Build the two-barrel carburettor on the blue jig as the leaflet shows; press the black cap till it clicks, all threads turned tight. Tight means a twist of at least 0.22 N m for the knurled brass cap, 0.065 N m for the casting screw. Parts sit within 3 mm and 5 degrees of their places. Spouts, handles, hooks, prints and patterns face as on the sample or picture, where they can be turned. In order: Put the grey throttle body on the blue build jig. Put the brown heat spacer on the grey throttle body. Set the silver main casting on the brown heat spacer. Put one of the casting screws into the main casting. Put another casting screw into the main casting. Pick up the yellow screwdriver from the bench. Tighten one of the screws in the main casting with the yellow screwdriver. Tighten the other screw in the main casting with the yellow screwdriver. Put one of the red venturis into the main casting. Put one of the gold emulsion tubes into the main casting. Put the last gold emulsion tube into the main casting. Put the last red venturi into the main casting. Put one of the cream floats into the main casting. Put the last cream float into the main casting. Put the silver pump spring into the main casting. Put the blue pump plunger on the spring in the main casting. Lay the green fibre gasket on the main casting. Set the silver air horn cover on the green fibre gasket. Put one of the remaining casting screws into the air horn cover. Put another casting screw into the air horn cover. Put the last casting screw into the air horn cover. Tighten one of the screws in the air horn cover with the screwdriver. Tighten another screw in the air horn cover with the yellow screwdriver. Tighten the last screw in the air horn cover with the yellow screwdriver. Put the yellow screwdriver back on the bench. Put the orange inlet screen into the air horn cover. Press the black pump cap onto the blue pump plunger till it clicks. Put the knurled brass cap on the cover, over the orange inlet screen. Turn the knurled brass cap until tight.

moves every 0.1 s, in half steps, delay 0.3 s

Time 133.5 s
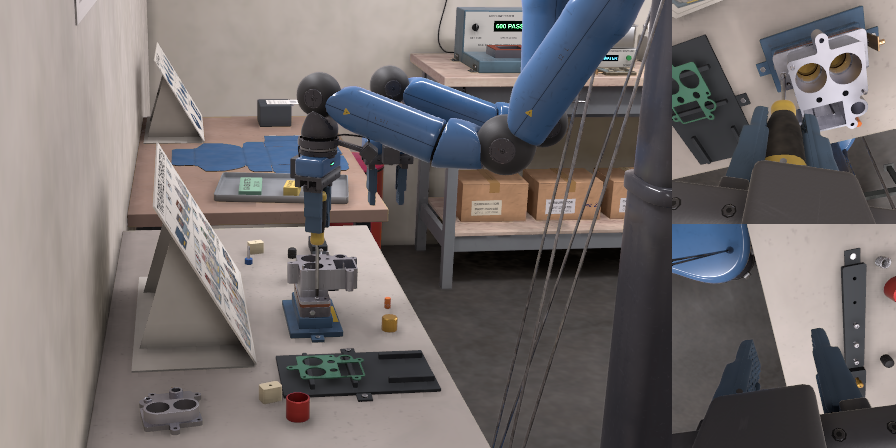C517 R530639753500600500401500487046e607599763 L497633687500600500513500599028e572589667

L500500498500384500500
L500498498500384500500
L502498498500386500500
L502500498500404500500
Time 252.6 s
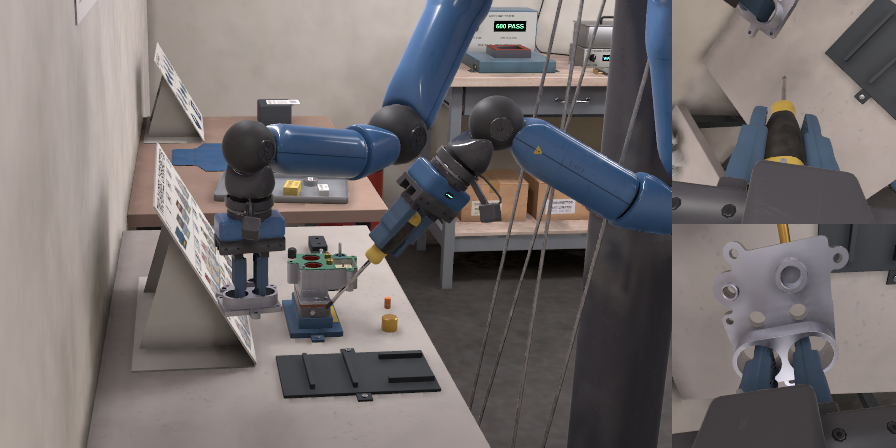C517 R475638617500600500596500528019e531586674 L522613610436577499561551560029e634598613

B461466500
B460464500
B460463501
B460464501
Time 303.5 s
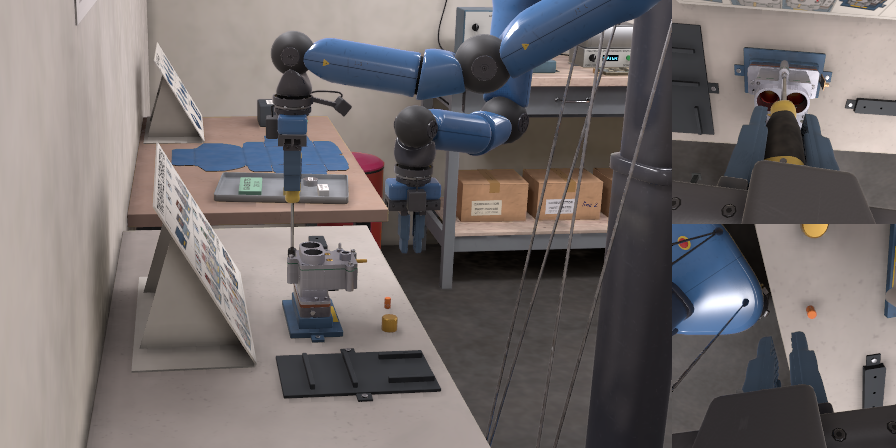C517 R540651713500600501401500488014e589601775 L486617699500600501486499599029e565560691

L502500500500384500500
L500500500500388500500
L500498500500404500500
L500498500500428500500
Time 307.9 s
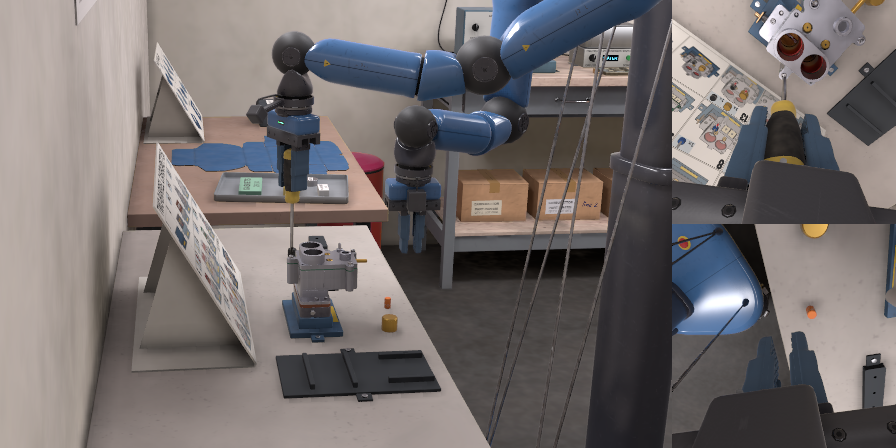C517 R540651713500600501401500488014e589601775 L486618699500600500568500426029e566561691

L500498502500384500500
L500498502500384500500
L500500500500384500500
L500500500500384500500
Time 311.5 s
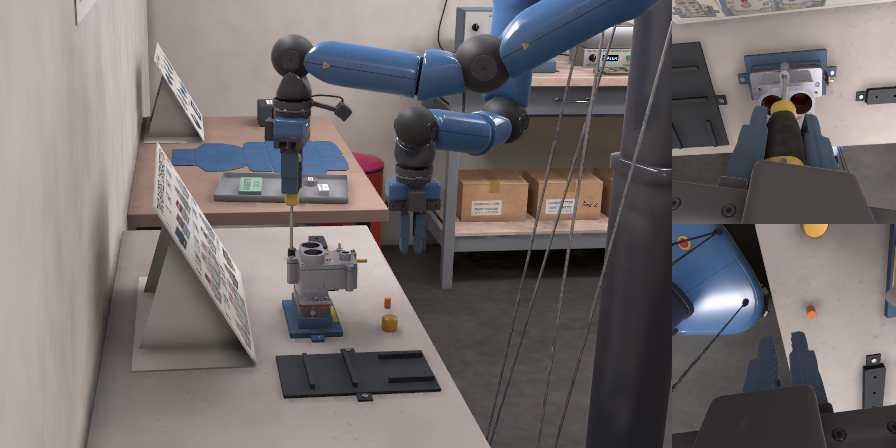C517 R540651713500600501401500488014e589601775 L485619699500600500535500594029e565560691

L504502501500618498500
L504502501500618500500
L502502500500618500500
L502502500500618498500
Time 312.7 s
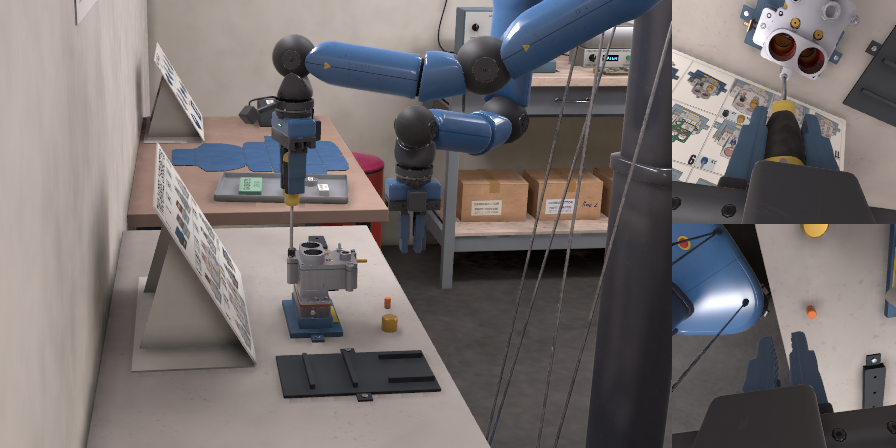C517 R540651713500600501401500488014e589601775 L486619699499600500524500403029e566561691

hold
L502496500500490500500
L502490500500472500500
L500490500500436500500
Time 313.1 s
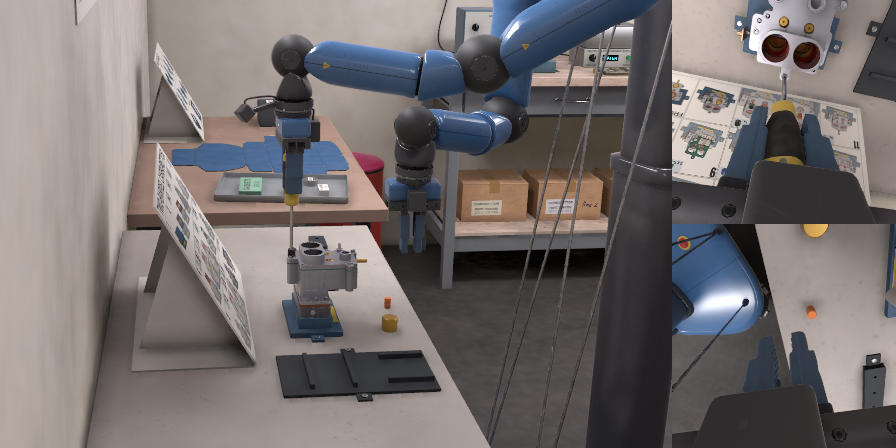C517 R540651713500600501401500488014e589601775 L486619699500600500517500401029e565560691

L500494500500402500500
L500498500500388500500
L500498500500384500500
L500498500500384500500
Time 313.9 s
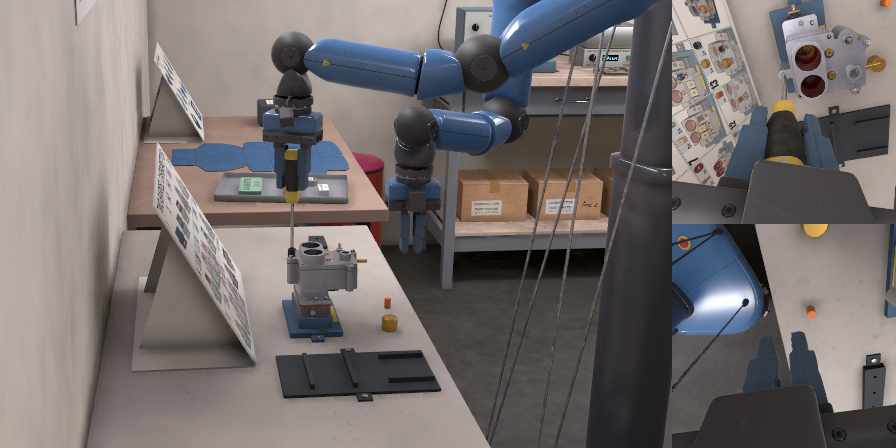C517 R540651713500600501401500488014e589601775 L486618699500600500600500494029e565560691

L500498500500384500500
L500498500500384500500
L500498500500384500500
L500500500500384500500
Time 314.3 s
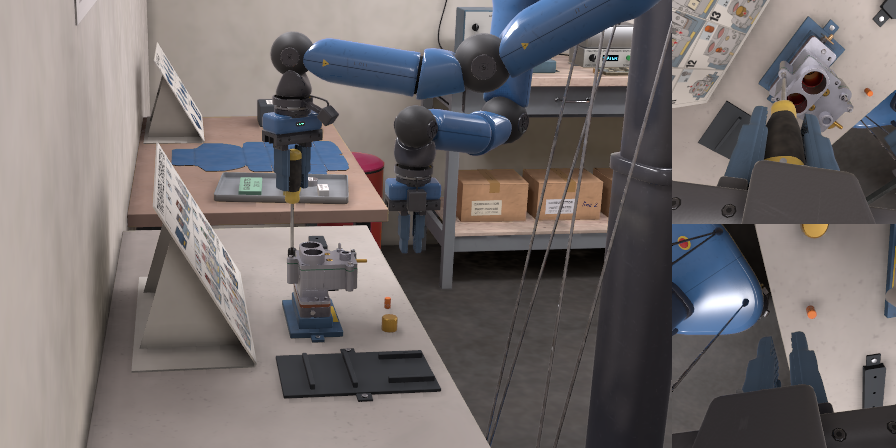C517 R540651713500600501401500488014e589601775 L486618699500600500576500566029e565560691

L500500500500384500500
L500498500500382500500
L500498500500384500500
L502498500500384502500
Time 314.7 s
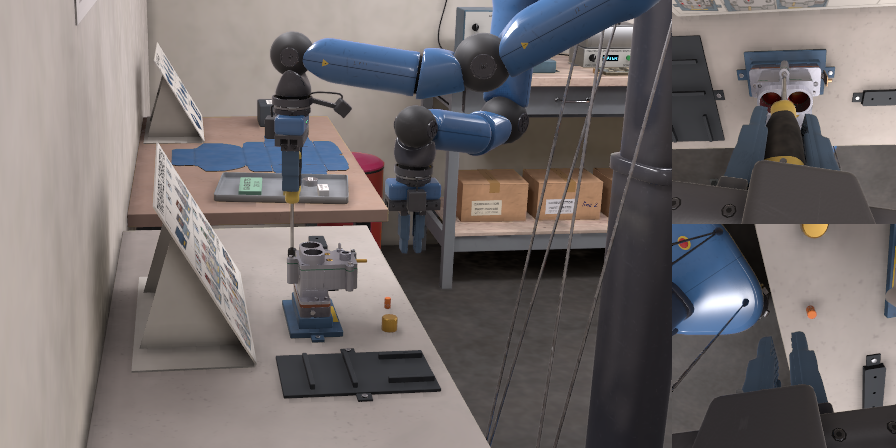C517 R540651713500600501401500488014e589601775 L486618699501600500486500599029e565560691

L502498500500384502500
L502500500500384500500
L500500498500388500500
L500500500500404500500
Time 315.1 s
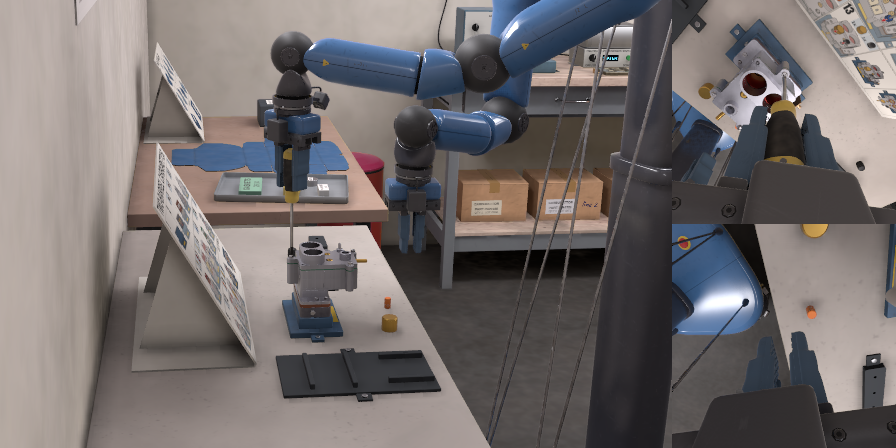C517 R540651713500600501401500488014e589601775 L486618699500600500415500552029e565560691

L502500500500428500500
L502502500500460500500
L500506500500486500500
L500506500
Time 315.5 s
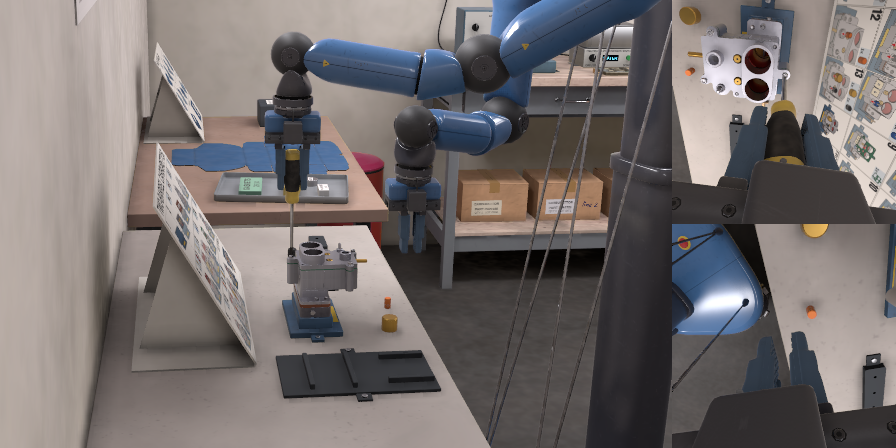C517 R540651713500600501401500488014e589601775 L486618699500600500401500483029e565560691

L500506500
L502504500
hold
hold
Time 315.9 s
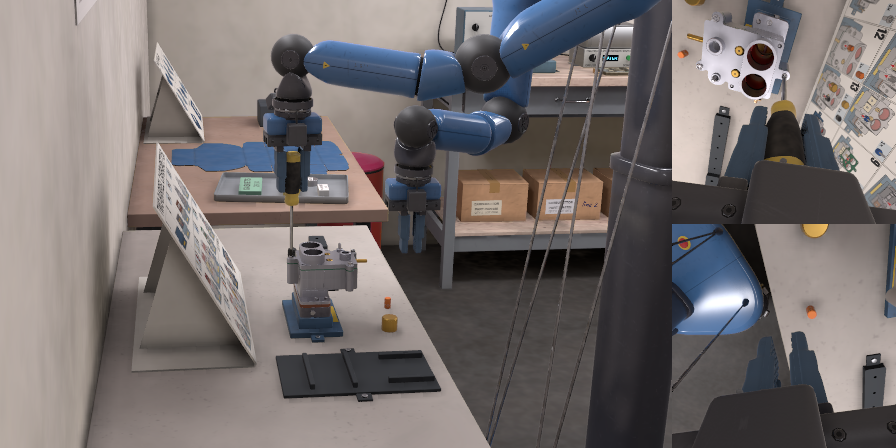C517 R540651713500600501401500488014e589601775 L486619699500600500403500477029e565560691

hold
L500502500500548500500
L500502500500596500500
L500502500500612500500
L500502500500612500500
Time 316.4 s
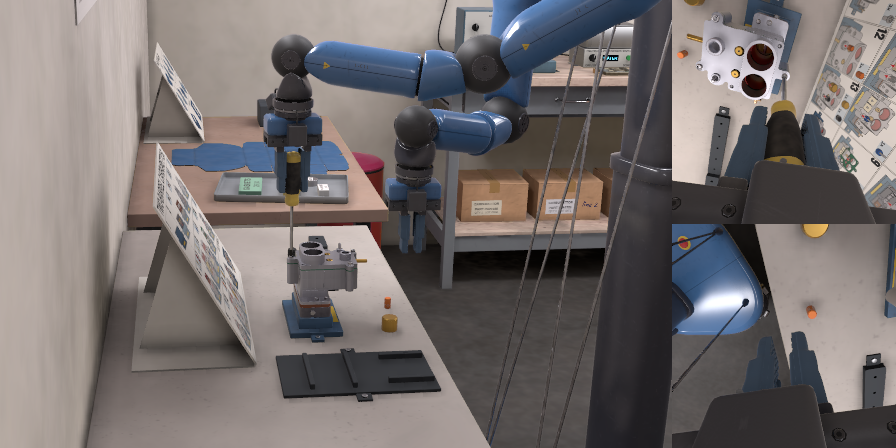C517 R540651713500600501401500488014e589601775 L486619699500600500402500482029e565560691

L500502500500612498500
L502502500500614498500
L502502500500614500500
L502502500500612500500
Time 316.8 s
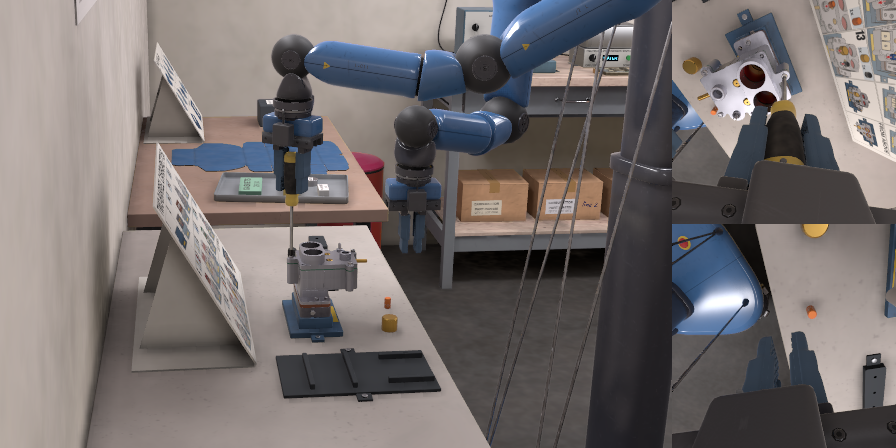C517 R540651713500600501401500488014e589601775 L485619699500600500415500552029e565560691

L502502500500612498500
L501502502500612498500
L501502502500614498500
L502502500500614498500
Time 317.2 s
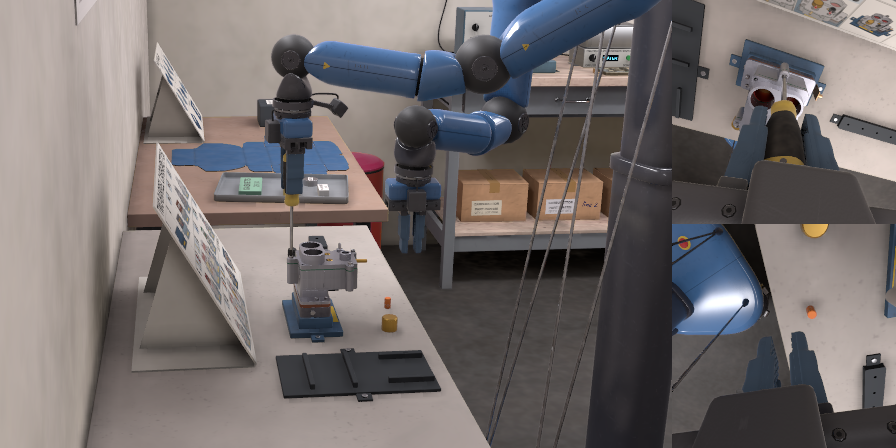C517 R540651713500600501401500488014e589601775 L485619699500600500494500600029e565560691

L502502500500612500500
L504502501500612500500
L502502500500614500500
L502502500499614498500
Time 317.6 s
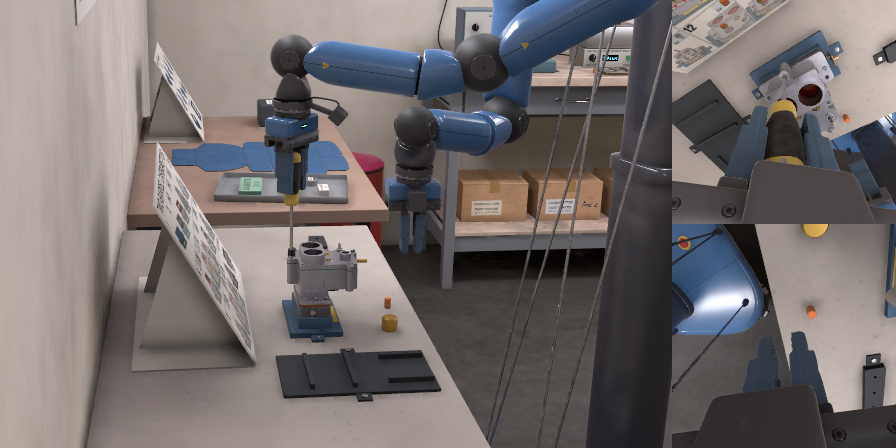C517 R540651713500600501401500488014e589601775 L485619699500600500572500569029e565560691

L502502500499612498500
L502502500500612498500
L502502499500612498500
L502502499500612500500
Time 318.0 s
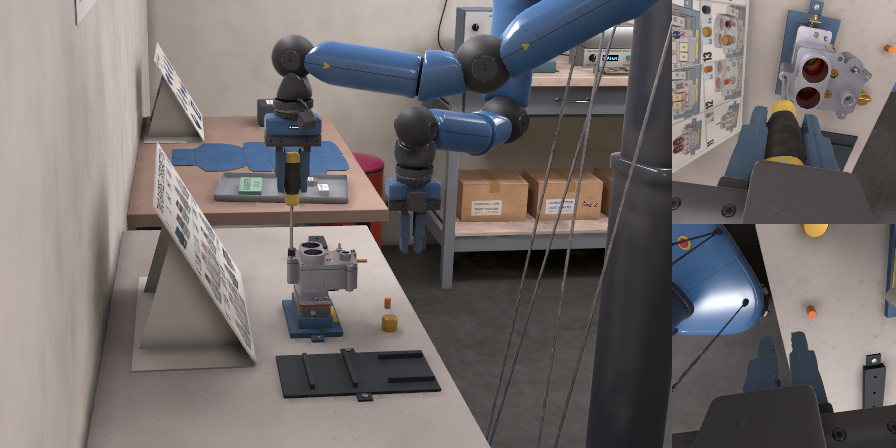C517 R540651713500600501401500488014e589601775 L486619699500600500600500491029e565560691

L502502499500602500500
L502502499500590500500
L502502500500568500500
L500502500500544498500
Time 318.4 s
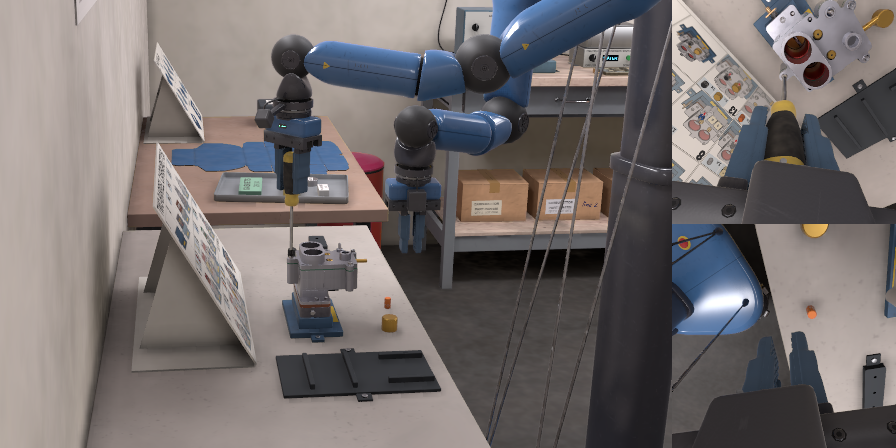C517 R540651713500600501401500488014e589601775 L486619699500600500559500420029e565561691

L500502500500522498500
L502502500500508500500
L502502500
hold
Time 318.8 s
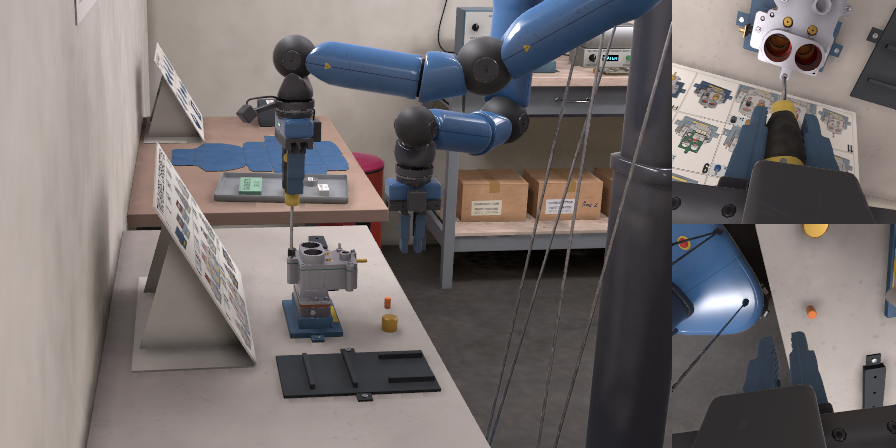C517 R540651713500600501401500488014e589601775 L486619699500600500519500402029e565560691

L500502500500498498500
L500496500500490498500
L500490500500474498500
L500490500500438500500
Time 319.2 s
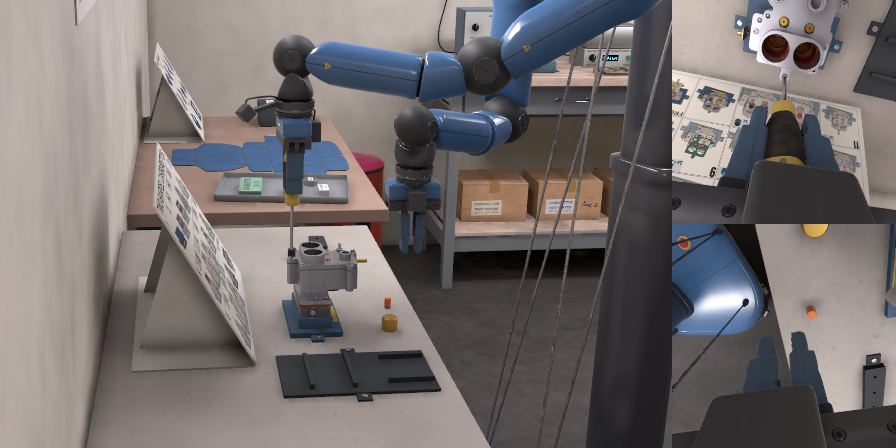C517 R540651713500600501401500488014e589601775 L486619699499600500517500402029e566561691

L500494500500402500500
L502498500500386500500
L500496500500384500500
L500498502500384500500
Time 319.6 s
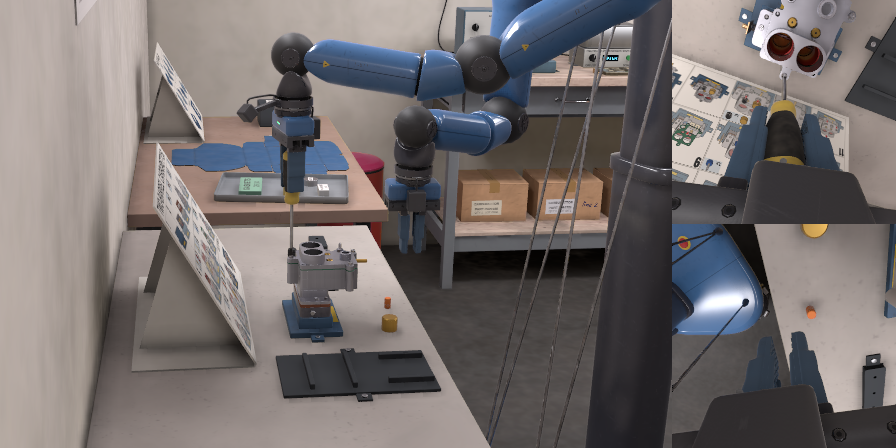C517 R540651713500600501401500488014e589601775 L486618699500600500550500413029e565560691

L500500502500384500500
L500500500500384500500
L500498500500384500500
L500498500500384500500
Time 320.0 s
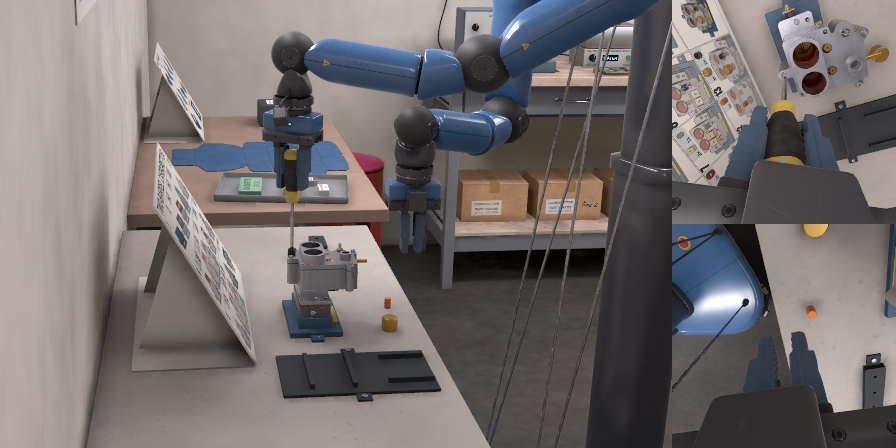C517 R540651713500600501401500488014e589601775 L486618699500600500599500483029e565560691

L500498500500384500500
L500500500500384500500
L500500500500384500500
L500498498500384500500
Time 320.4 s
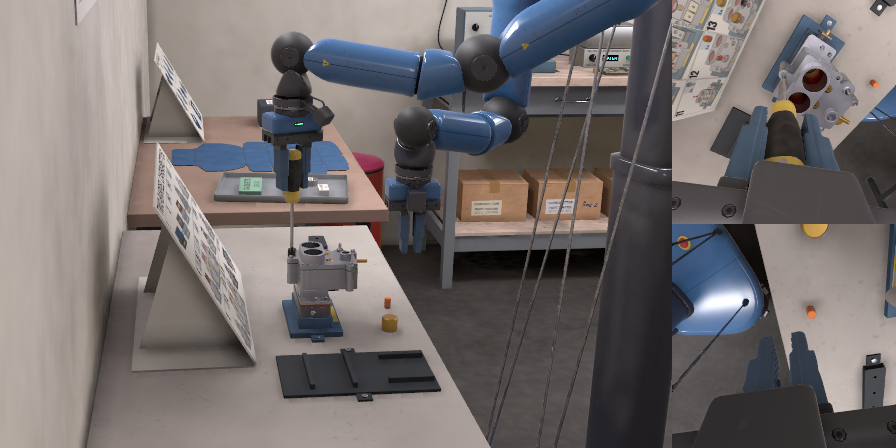C517 R540651713500600501401500488014e589601775 L486618699500600500582500557029e565560691

L500498498500384500500
L500500500500382500500
L502500500500384500500
L502498500500384500500
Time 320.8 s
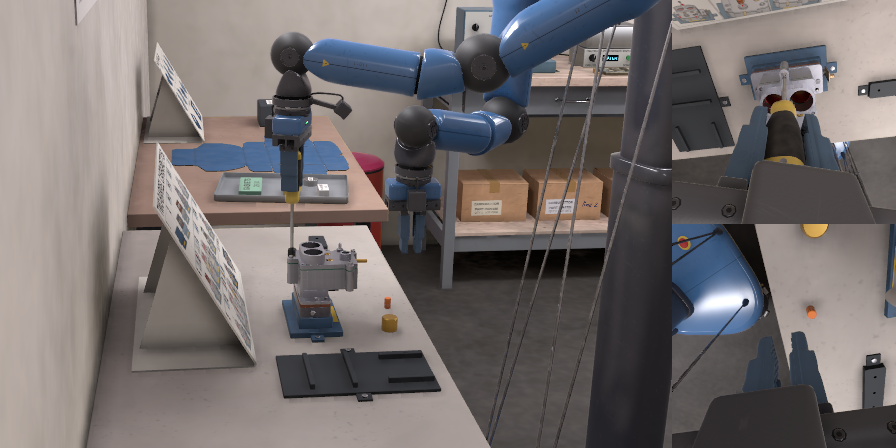C517 R540651713500600501401500488014e589601775 L485618699500600500497500600029e565560691

L500498500500384500500
L500498500500384500500
L502500500500388502500
L502500500500404502500
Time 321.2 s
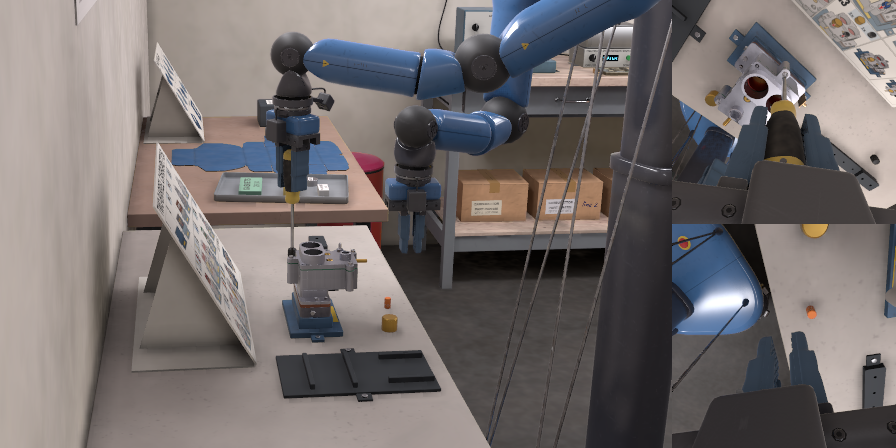C517 R540651713500600501401500488014e589601775 L486618699500600500421500561029e565560691

L502500500500428500500
L500502500500460500500
L500506500500486500500
L500506500
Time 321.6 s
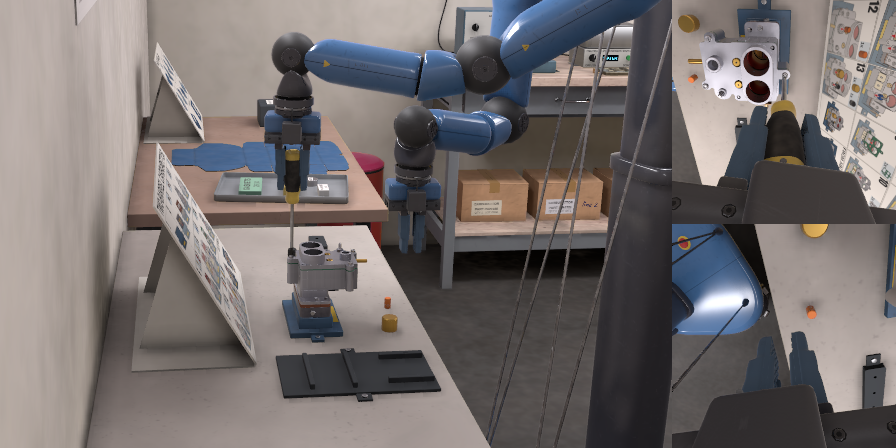C517 R540651713500600501401500488014e589601775 L486618699500600500400500495029e565561691

L500506500
hold
hold
hold
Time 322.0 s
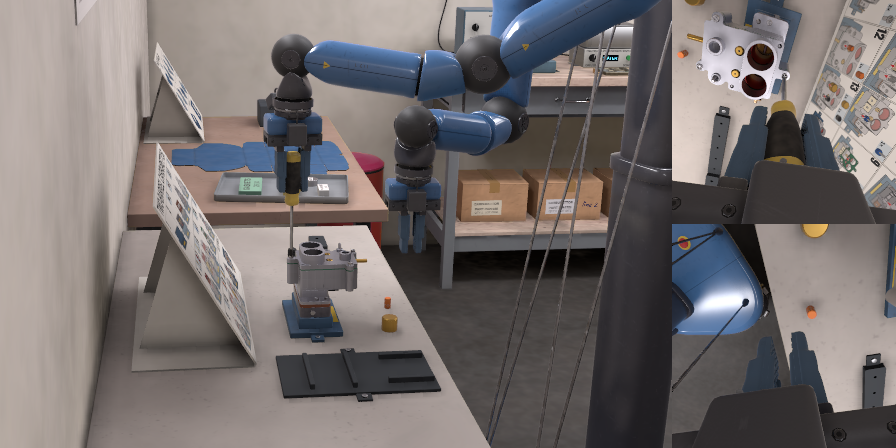C517 R540651713500600501401500488014e589601775 L486619699500600500403500477029e565560691

L502502500500546500500
L500502500500592500500
L500502500500610498500
L500502500500610498500
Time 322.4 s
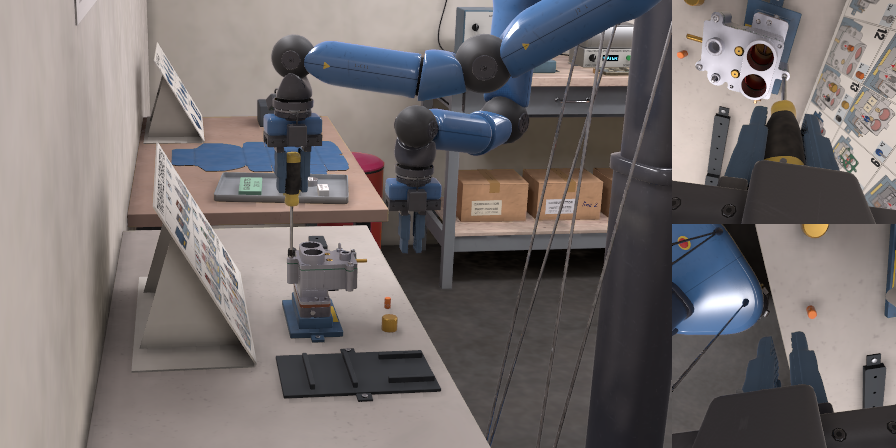C517 R540651713500600501401500488014e589601775 L486619699500600500402500481029e565560691

L502502500500610500500
L502502500500610500500
L502502500500610498500
L502502500500610498500
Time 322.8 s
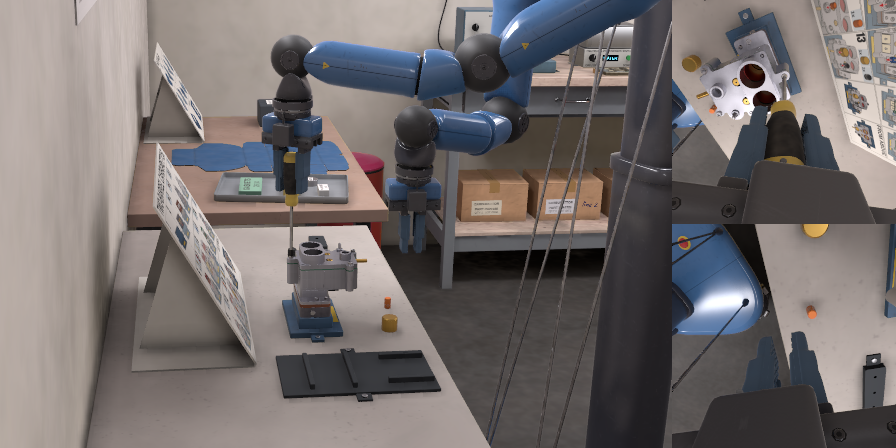C517 R540651713500600501401500488014e589601775 L485619699500600500413500550029e565560691

L502502500500612498500
L502502500500612498500
L502502500500610498500
L502502500500608500500
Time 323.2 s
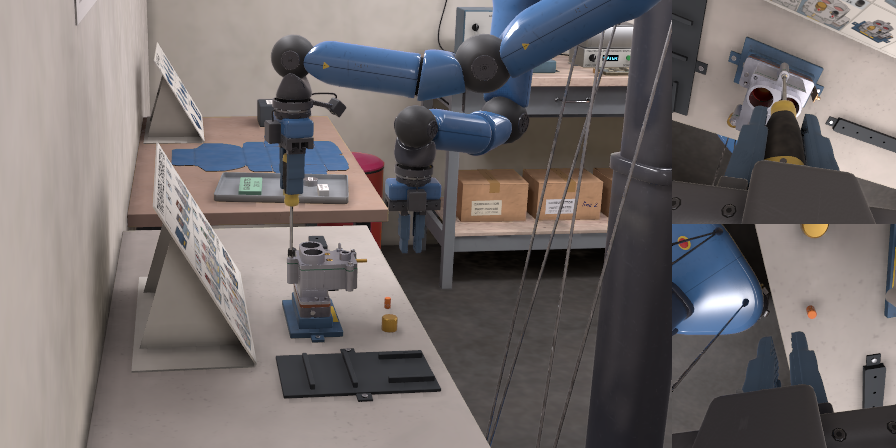C517 R540651713500600501401500488014e589601775 L485619699500600500488500599029e565560691

L502502500500602500500
L502502500498590500500
L502502500499570498500
L502502500500546498500
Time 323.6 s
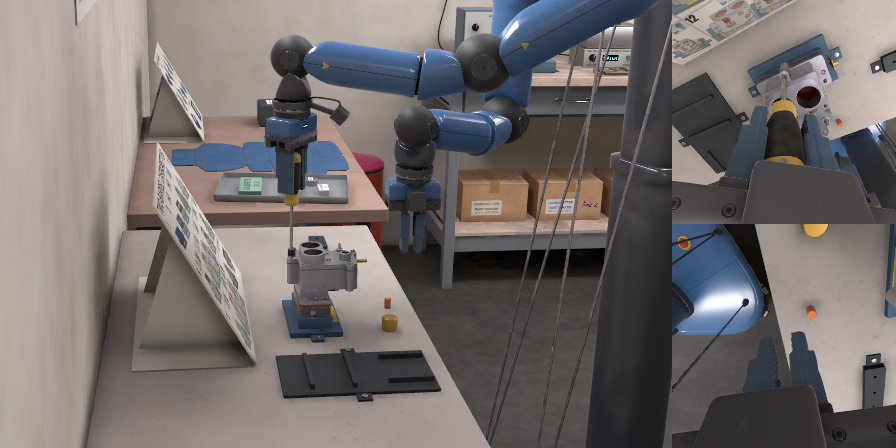C517 R540651713500600501401500488014e589601775 L485619699500600500564500577029e565560691

L502502500500524500500
hold
hold
L500502500500530500500
